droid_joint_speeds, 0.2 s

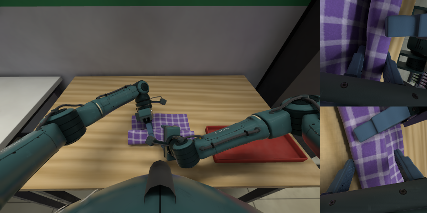R joints 73 26 -114 121 11 -73 22, 414 -16 842, 68 25 -69, 72 0 70, 72. L joints 61 9 -73 49 101 -105 -43, 421 33 832, -69 -25 -68, -71 0 71, 30. Torso joints 404. Base. Head 0 46. Camera 109 0 1333, 70 0 -72, 0 -100 0

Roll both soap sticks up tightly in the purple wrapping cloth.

[-0.04, -0.01, -0.02, 0.00, -0.05, -0.02, 0.02, 0.64, 0.00, 0.00, 0.00, 0.00, 0.00, 0.00, 0.00, 0.82, -0.001, 0.000, 0.000, 0.00, 0.00, 0.00]
